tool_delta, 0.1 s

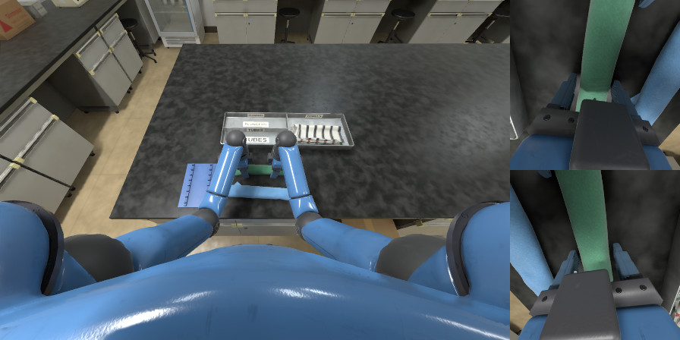R 90 723 422, -12 99 1, 2 0 100, 66. L -44 723 425, 13 99 0, -2 1 -100, 66. Base. Head 0 60. Camera 1519, 0 87 50, 100 0 0

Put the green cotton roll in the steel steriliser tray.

R500500500501500500500 L500500501499500500500 B500500500
